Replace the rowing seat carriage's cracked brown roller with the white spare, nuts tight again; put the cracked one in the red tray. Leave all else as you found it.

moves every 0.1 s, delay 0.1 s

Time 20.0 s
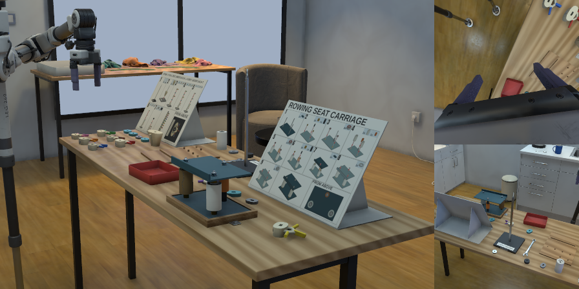C513 R391565751500600499542501591110e331535813

hold
B501499502
B503496506
B507491513
B511486520
B515482526
B518479532
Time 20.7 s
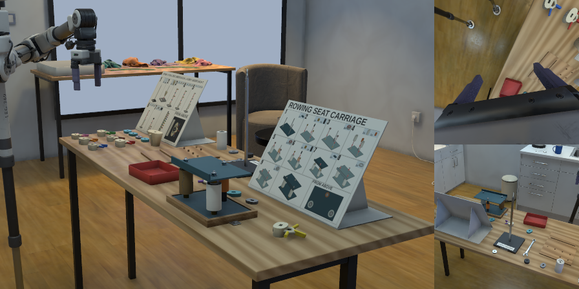C513 R391565752500600499539501592110e329535811

B521475537
B524472543
B527468548
B529466553
B532463556
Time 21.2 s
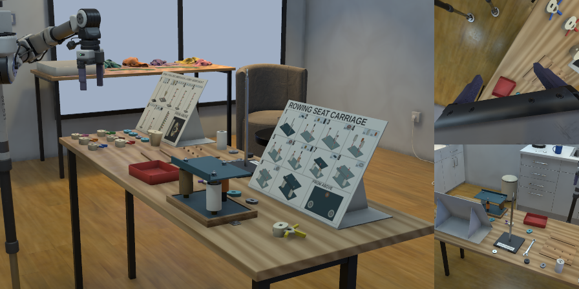C513 R395565753501600499525501597110e325535803

B534461559
B536459562
B537459565
B538458566
B538457567
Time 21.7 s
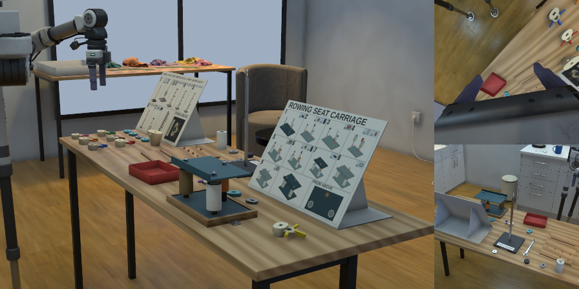C513 R400565755501600499504501600110e321535789

B538457567
B537457566
B537458564
B536459563
B535461561
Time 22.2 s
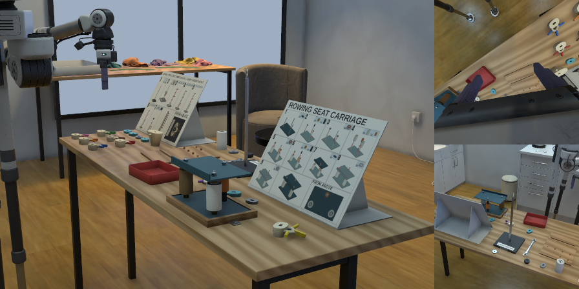C513 R405565760501600500479501598110e320535773

B532463558
B530465553
B528468549
B525471544
B522474539
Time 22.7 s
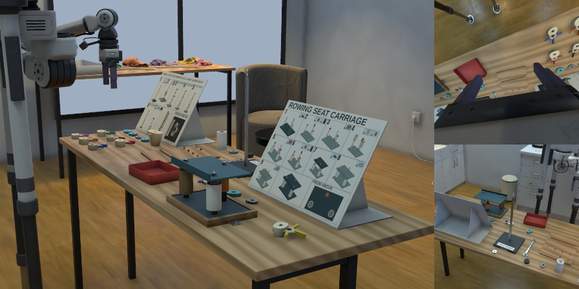C513 R408565764501600500460501592110e322535760

B518477534
B515481528
B511486522
B508490515
B505495508
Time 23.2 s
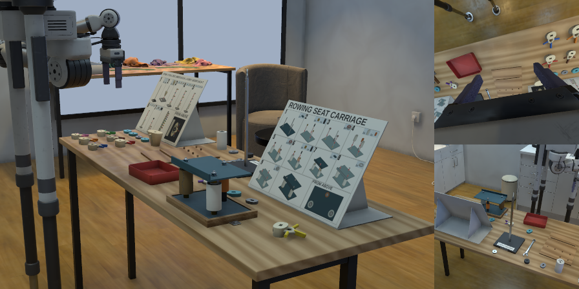C513 R409565767501600500449500586110e324535753

hold
hold
hold
hold
hold
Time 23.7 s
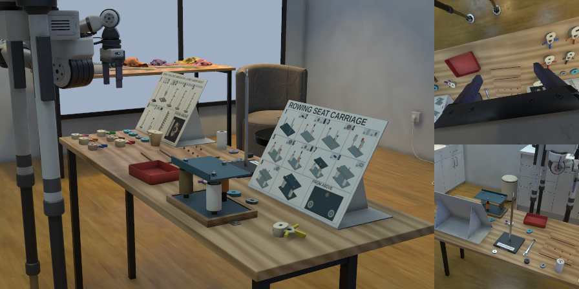C513 R409565768501600500448501586110e325535752

hold
R511505499500500500496e505489504
R523510498500501500487e513480510
R537516497e525482522
R546521496500501500478e535490531
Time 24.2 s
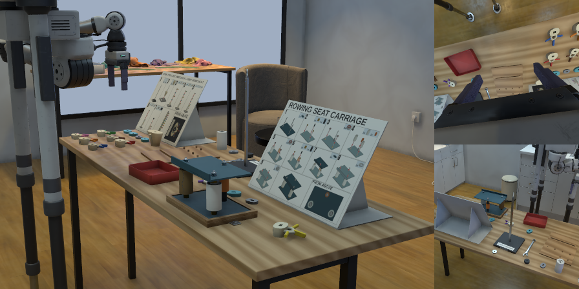C513 R416568767500600500449500586106e327531754

R552523496
R554524496500501500491
R555524495500502499500
R555524495500502499491
R555524495
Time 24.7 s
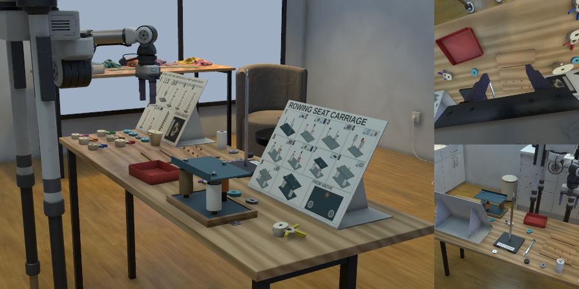C513 R443580765500600500451500587072e351528771

R555524496500501499491
R555524496
R555524496501501500491
R554525495501501500500
R555525495500502499491
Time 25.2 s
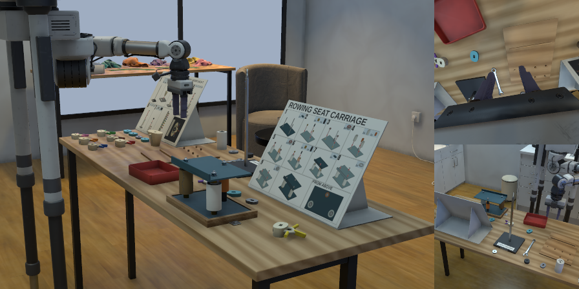C513 R475594762499600500452500588052e387533782

R555525496
R554525496500501500491
R550529496500501500500
R544533498
R533537500
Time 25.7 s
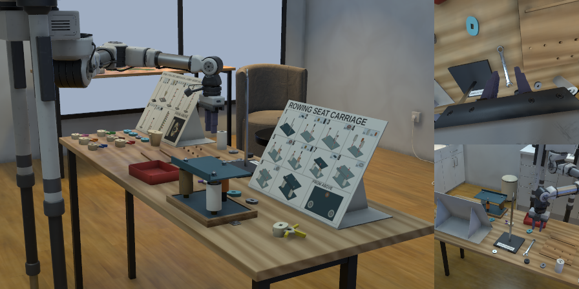C513 R501609761499600499454500589034e414541780

R524537502
R515532503
R508525503
R503514502
R501505500
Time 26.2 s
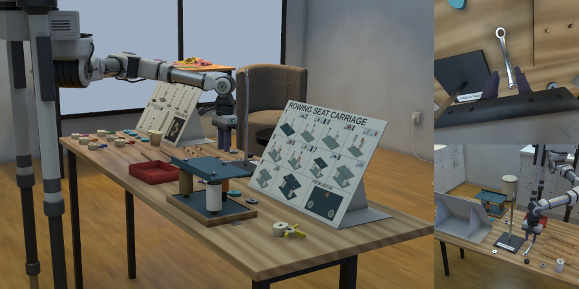C513 R509623762500600500454500589034e422548778

hold
hold
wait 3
R499511501500501500497
R499521502500502500500
R499523502
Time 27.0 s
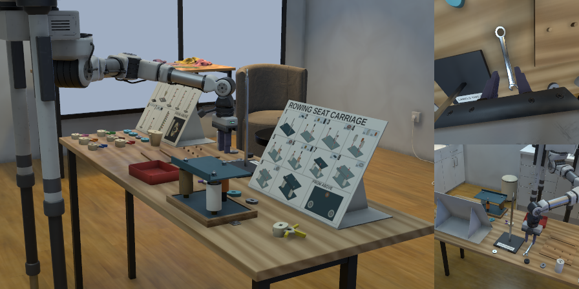C513 R509625762500600500455500589034e422550778

R500518501500501500500
R500514500
R500511500
hold
hold
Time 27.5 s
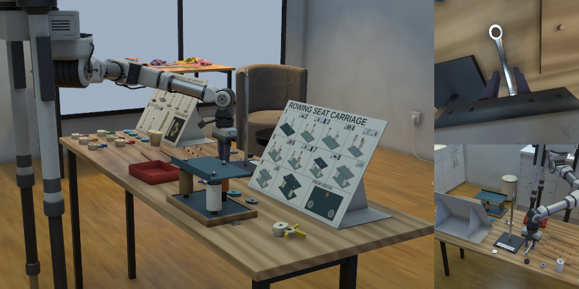C513 R509634762500600500456500590031e423554777

hold
R500501500500500500469
hold
hold
hold
hold
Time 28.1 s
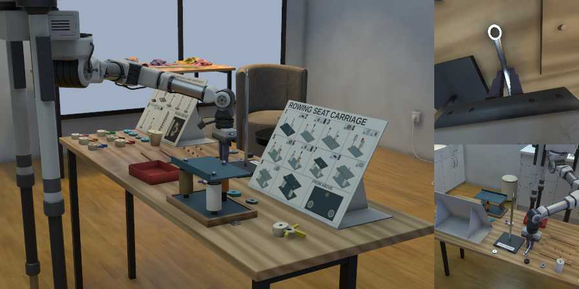C513 R508634762500600500456500590013e422554777

hold
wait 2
R500488501
R500473501
R500457501
R500449500e495476503
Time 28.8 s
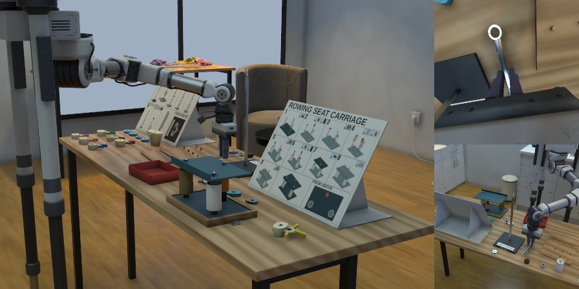C513 R508624763500600500456500590013e421549778

R500446500e497476502
R499446499
R495446495
R488450489
R479461479
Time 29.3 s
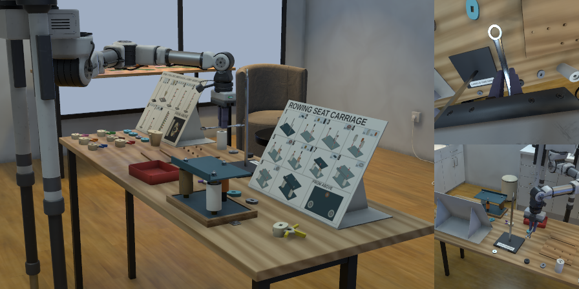C513 R507599761500600500457500590013e419538778

R471475469500499500500
R468488461
R471496455500499500500
R480500450
R490500447500499501500
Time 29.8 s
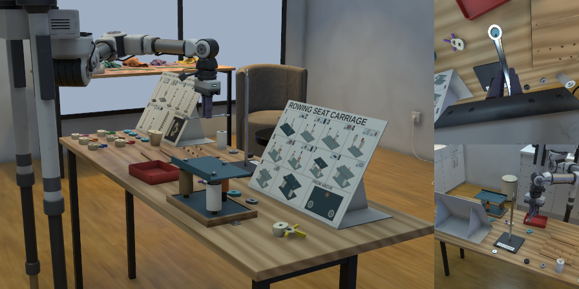C513 R492589739501600500455500589013e412530780

R498500445
R504500445499499500500
R509500446
R511500447500499500500
R512500447
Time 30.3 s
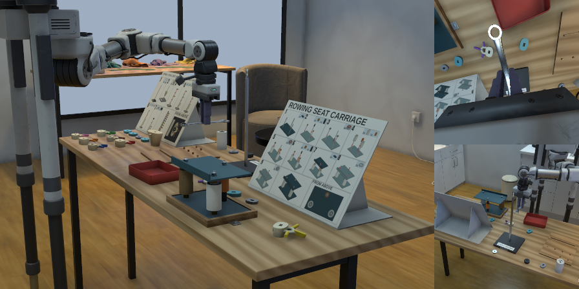C513 R494589713500600500454500589013e425528775

R513500447
R513500447499499500500
R514500447
R513500447500499499500
R513500447
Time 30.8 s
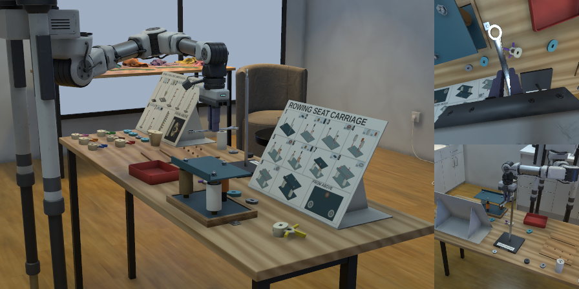C513 R501589685499600500452500588013e449526761

R513500447
R513500447500499500500
R513500447
R513500447
R514500447499499499500
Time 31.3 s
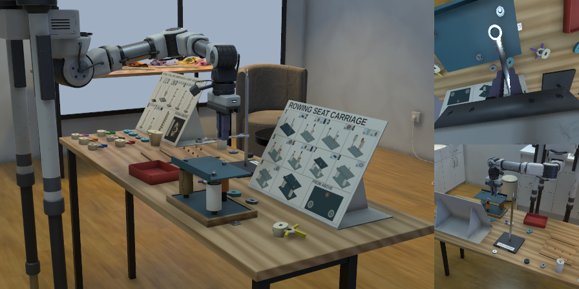C513 R508589657500600501451499587013e467526740

R514500447
R513500447500499500500
R512500450
R510501459
R507502471
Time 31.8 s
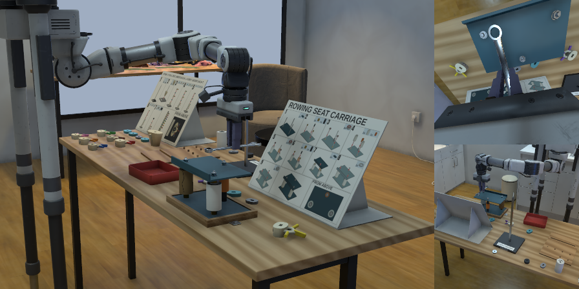C513 R515590630499600501450499587013e479527714

R504502486
R502501496
hold
hold
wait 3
R502509499
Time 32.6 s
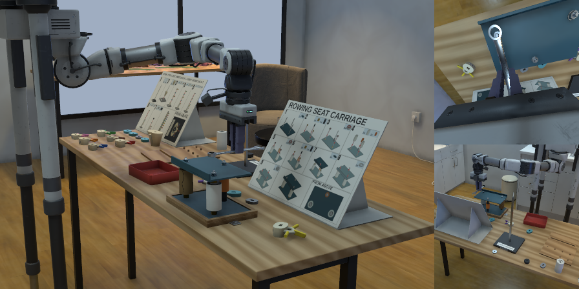C513 R516590624500600500450500587013e480528706

R504518498
R503521499
R502518500
R500510500
hold
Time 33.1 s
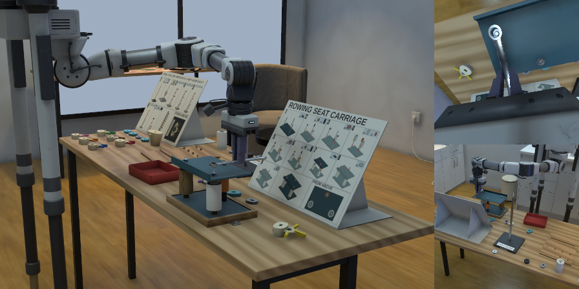C513 R518599624500600500450500587013e481533706

R500500500
hold
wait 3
R500503500
R501506500499501500500
R501506500
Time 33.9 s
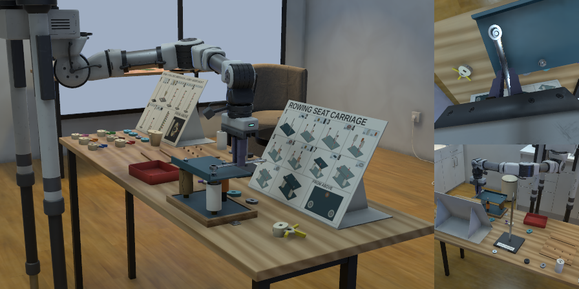C513 R518599624500600500450500587013e481533706

R501504500500501500500
R501502499500502500500
R501501499
R500501501500499500500
R498501502500497500500
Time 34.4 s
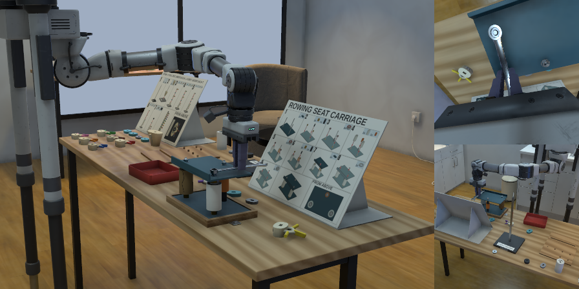C513 R518601624500600499452500588013e481535706

R499500500500499500500
R500500498500503500500
R500500499500501500500
R499500501500498500500
R500500500500499500500
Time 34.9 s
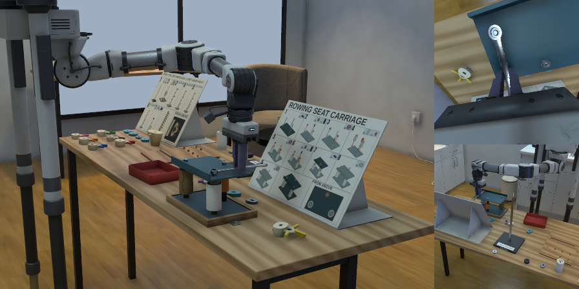C513 R518602624500600499452500587013e481535706

R501500498500503500500
R501500499500502500500
R499500501500499500500
R499500501
hold
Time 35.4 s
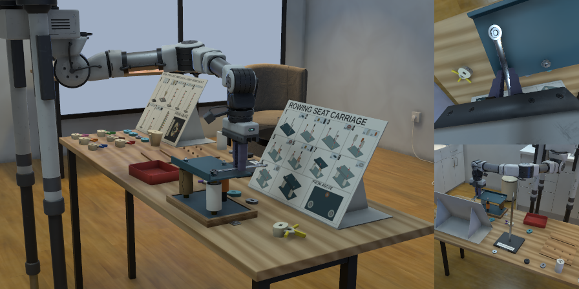C513 R518602624500600499452500587013e481535706

hold
R499501501500499500500
R499502502500498500500
R497502504500493500500
R495501506500488500500
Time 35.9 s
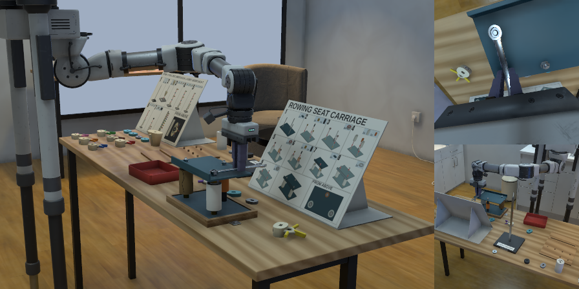C513 R517603625500600499447500585013e481535707

R494500508500485500500
R492500509501484500500
R490500510501481500500
R489500510501480501500
R488500509501480501500
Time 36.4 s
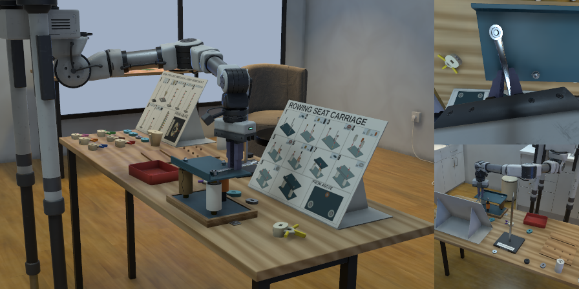C513 R515603628501600499427501568013e480534711

R488500508500480501500
R488500507500481501500
R489500506500484501500
R493500503500491501500
hold
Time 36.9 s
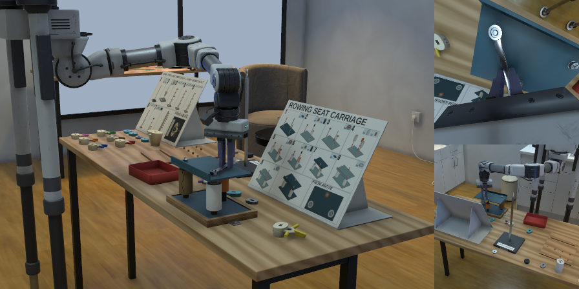C513 R509603632500600499409501541013e479532716

R499500500501500500500
hold
hold
R502500499500504500500
R503500498500506500500
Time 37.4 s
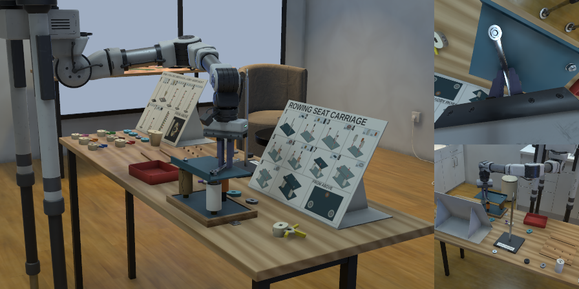C513 R509603632500600500409500541013e479531716

R502499499500505500500
hold
R500497500
R500496500
R500494500
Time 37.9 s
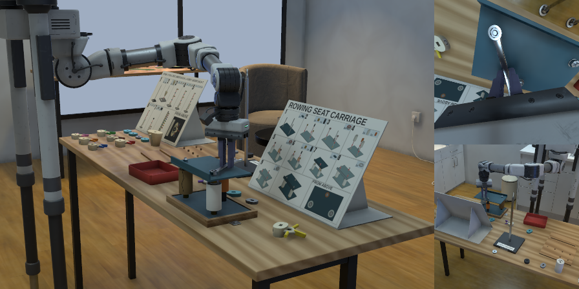C513 R510602632500600500411500546013e479532715

R500494500
R500496500
hold
hold
R503492504500503500500
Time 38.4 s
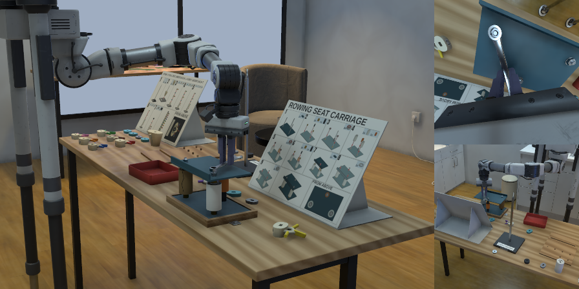C513 R510600632500600500411500546013e479531716

R508486510500508500500
R516488522500518500500
R524496532500527501500
R528500536500531501500
R526501534500529500500
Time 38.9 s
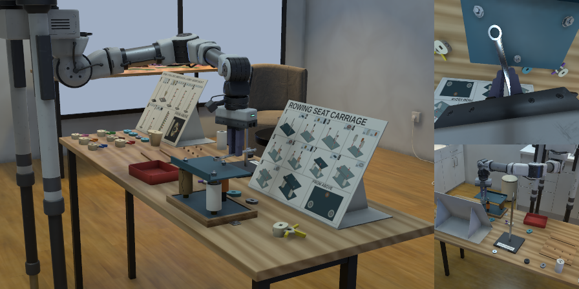C513 R518596642500600499429500570013e477530721

R518504525500521500500
R510508514500513500500
R505507506
hold
hold
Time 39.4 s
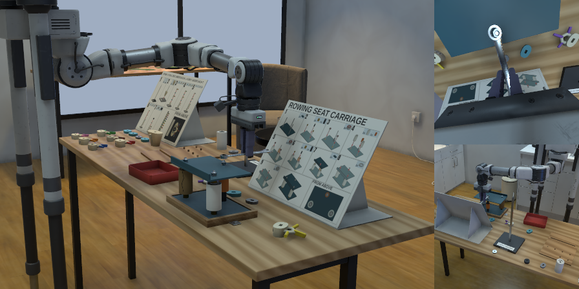C513 R524599651500600499450500587013e475533726

hold
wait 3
R500503500
R500506501501500499500
R500506501
R499504500
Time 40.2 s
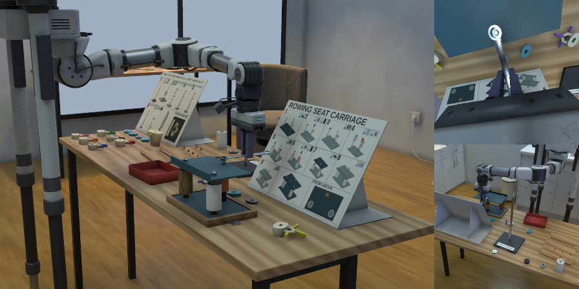C513 R524601652500600500450500587013e476533726

R500503499500501500500
R501502499500502500500
R500500501500500500500
R498500502500497500500
R499500500500499500500
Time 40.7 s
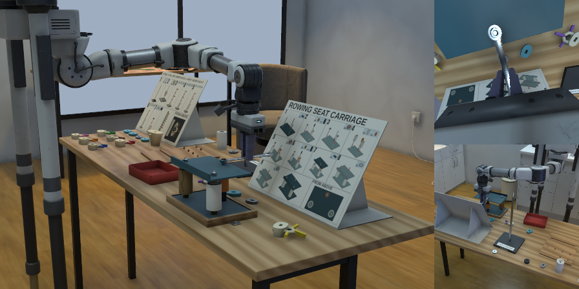C513 R524602652501600500450500587013e476534726

R500500498500503500500
R500500499500501500500
R499500501500498500500
R500500500500500500500
R501500498500503500500
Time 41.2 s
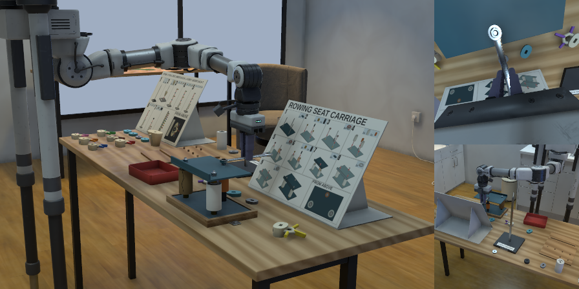C513 R524602652501600500450500587013e476534726

R500501499500502500500
R499501501500499500500
R499500501
hold
hold
R499501500500499500500
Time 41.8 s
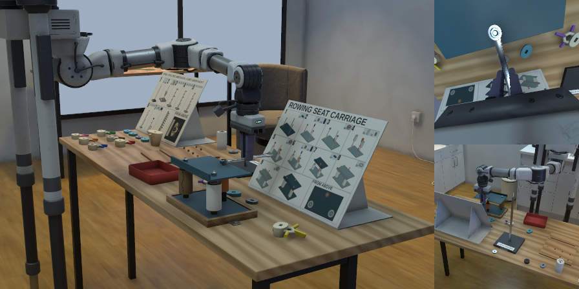C513 R524602651501600501451500587013e476534726

R499502501499497501500
R497502504499493501500
R495501506500488500500
R493500508501485499500
R492500509501483500500
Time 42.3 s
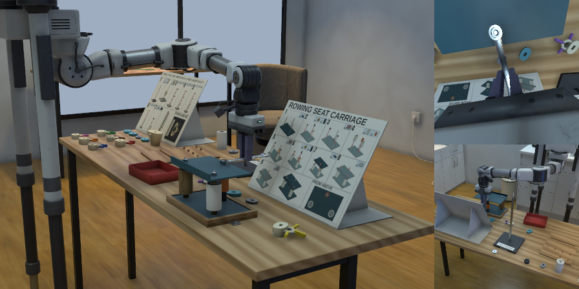C513 R523603653501600500441501581013e475534728

R490500510500481501500
R489500510500480501500
R488500509500480501500
R487500508501480501500
R488500507501481501500
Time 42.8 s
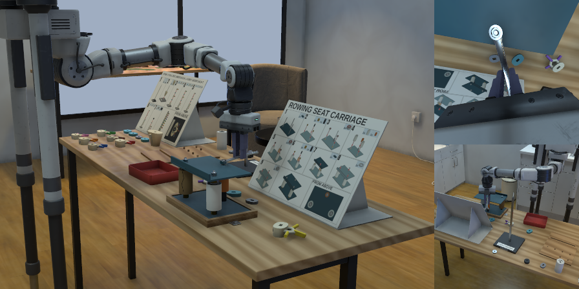C513 R519603658501600500418501557013e472532733

R489500505500484501500
R493500503500490501500
hold
R499500500
hold
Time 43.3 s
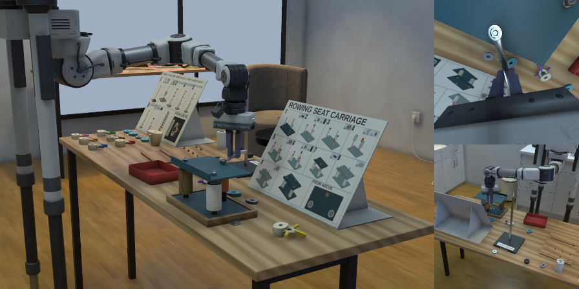C513 R515603660500600500408500539013e471531736

hold
R501500499500504500500
R503500498500507500500
R503500499500506500500
R501499499
R500497500
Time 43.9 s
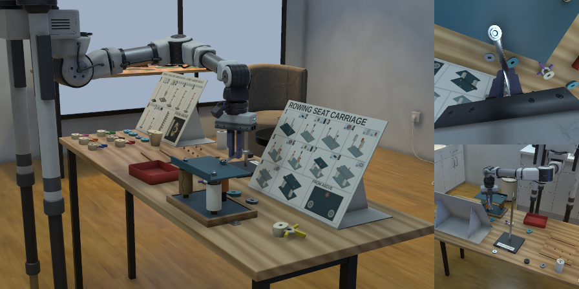C513 R516603659500600500411500545013e471532735

R500495500
R500494500
R500495500
R500497500
hold
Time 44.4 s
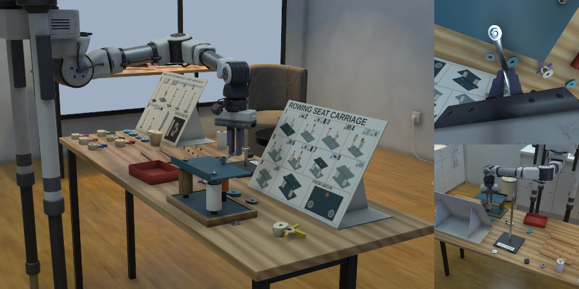C513 R516601659500600500411500546013e471531736

R500499500
hold
R499498500500501500500
R492492501500507500500
R483487501500515500500
R467489500500529500500
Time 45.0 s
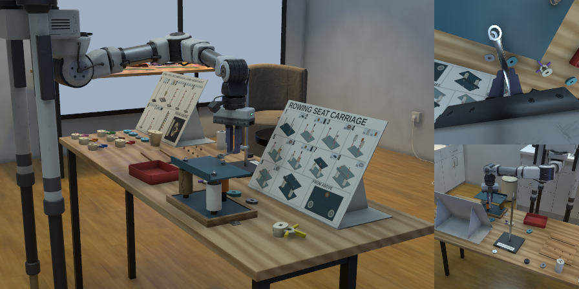C513 R514598659501600500414500552013e470530736

R456496499500539500500
R462504500500534501500
R476508501500522501500
R489507500500510501500
hold
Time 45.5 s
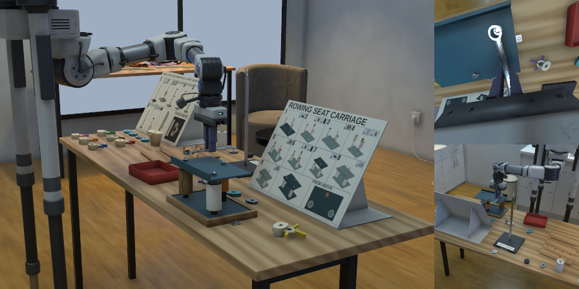C513 R497599659501600500451500587013e466529743

hold
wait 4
R500503499500500499500
R500506499501500499500
R500506499
R500504499
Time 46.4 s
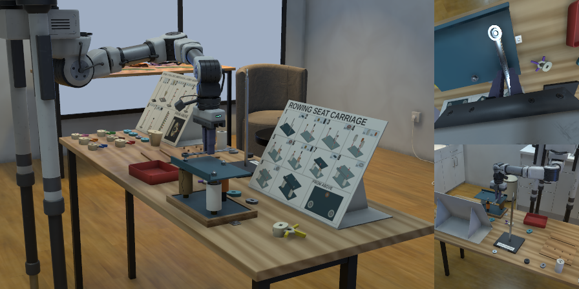C513 R497600659501600501451500587013e467530742

R500502499500501499500
R501501499500502499500
R500501501500500500500
R498501502500497500500
R499500501500499500500
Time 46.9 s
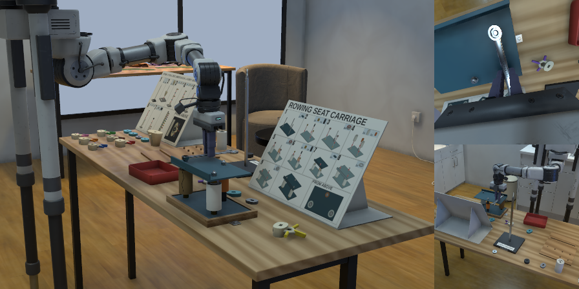C513 R498602658502600501452500588013e467530742

R500500498500503500500
R500500499500501500500
R500501501500497500500
R501500500500499500500
R502501499500503500500
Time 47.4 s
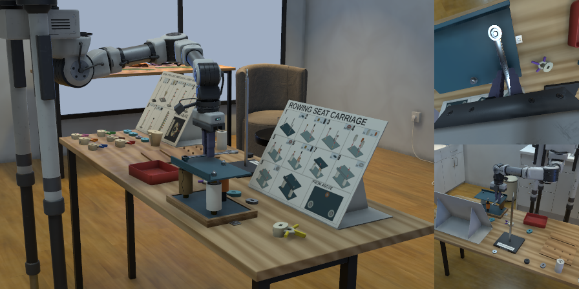C513 R497602659501600501450500587013e467530742

R501500499500502500500
R499500500500499500500
R499500501
hold
hold
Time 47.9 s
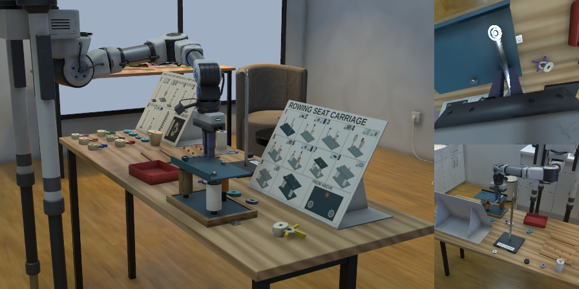C513 R497602659502600501451500587013e467530742

hold
R499501501500499500500
R499502502500497500500
R497502504500492500500
R495500506500488499500e496503505
R494499508500485499500e494501508
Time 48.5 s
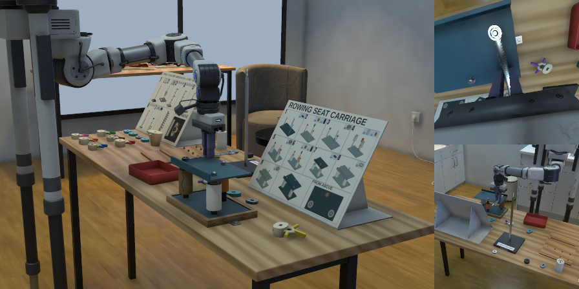C513 R497603659501600501446500584013e466530743

R492500509501483500500
R490500510501481501500
R489500510500480501500
R488500509500480501500
R488500508500481501500
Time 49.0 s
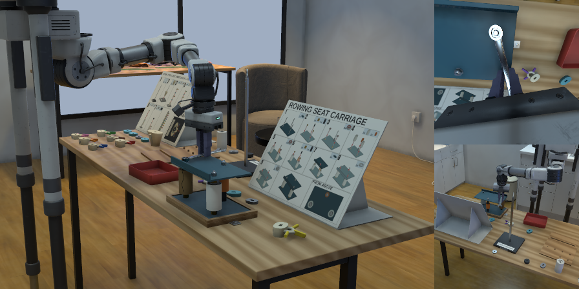C513 R493603663503600501424501565013e463530747

R488500507501482501500
R489500506501484501500
R493500503500490501500
R497500501
hold
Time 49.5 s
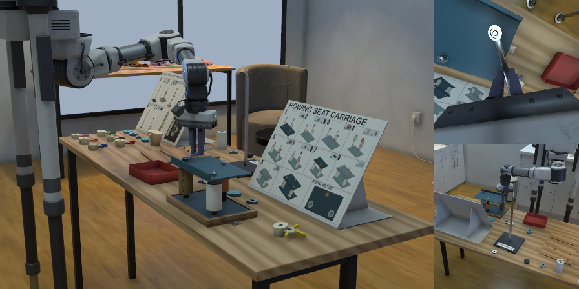C513 R488603667501600502408500540013e460529750

hold
R501499499500504500500
R503499498500507500500
hold
R501499499500502500500
